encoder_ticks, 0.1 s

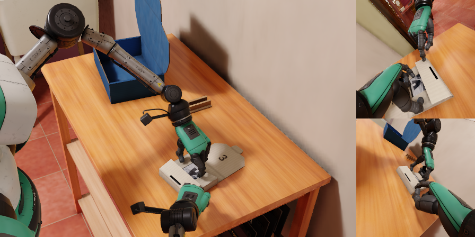R joints 75 43 -85 111 57 -34 17, 481 35 19, 16 25 -96, 50 82 29, 0, tips 32 78 95, 29 108 122, 5 40 64, -10 38 59, -22 37 54. L joints -47 141 28 95 -17 30 110, 531 176 29, 0 0 -100, -40 92 0, 40, tips 15 -10 117, 15 -85 119, 6 -44 74, -10 -40 66, -22 -39 59. Torso joints 234. Camera 237 -678 924, 23 75 -62, 96 -28 0
2905,2538,1082,3313,2697,1665,2242,0,32,78,95,29,108,122,5,40,64,-10,38,59,-22,37,54,1508,3649,2369,3124,1855,2392,3305,40,15,-10,117,15,-85,119,6,-44,74,-10,-40,66,-22,-39,59,234

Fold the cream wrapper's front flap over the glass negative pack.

2961,2504,1070,3274,2798,1584,2185,0,33,78,94,26,98,125,5,40,64,-10,38,58,-22,37,54,1491,3650,2372,3117,1855,2392,3298,41,16,-9,117,16,-88,120,6,-44,75,-10,-40,65,-21,-39,59,234
